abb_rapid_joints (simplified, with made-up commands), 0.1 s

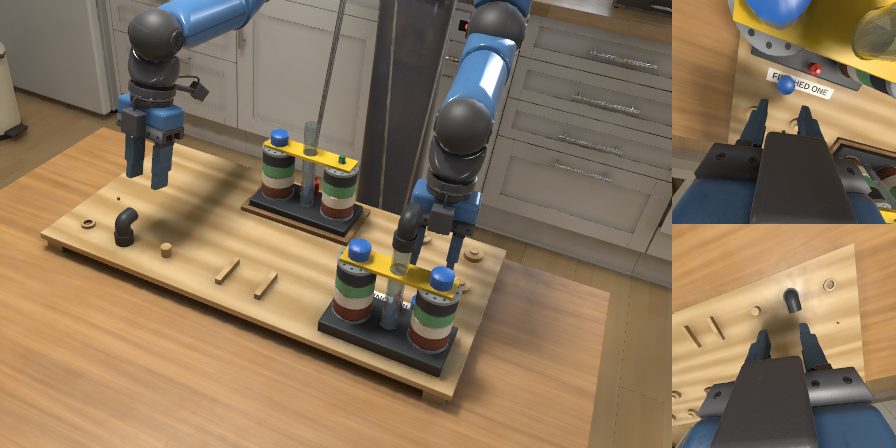R joints -2 21 74 -2 -84 11, 607 -203 151, 20 -3 -98, -14 -99 0, 43. L joints 6 14 78 0 -88 1, 540 263 115, 9 1 -100, 13 -99 0, 44. Torso joints 790. Base. Camera 1306 383 741, -75 -27 -60, -40 91 8
T_ROB_R: MoveAbsJ [-2.3,20.8,74.4,-2.1,-83.9,10.5], v10, fine, tool0;
T_ROB_R: g_MoveTo 43.5;
T_ROB_L: MoveAbsJ [5.8,14.1,78.3,-0.1,-87.5,1.4], v10, fine, tool0;
T_ROB_L: g_MoveTo 44.2;
Set_torso [789.9];
Set_base [0.0,0.0,0.0];

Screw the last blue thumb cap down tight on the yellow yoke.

T_ROB_R: MoveAbsJ [0.6,24.4,64.8,-0.4,-75.0,2.2], v400, fine, tool0;
T_ROB_L: MoveAbsJ [5.8,19.7,66.9,-0.2,-85.1,7.7], v500, fine, tool0;
Set_base [0.1,0.1,0.0];
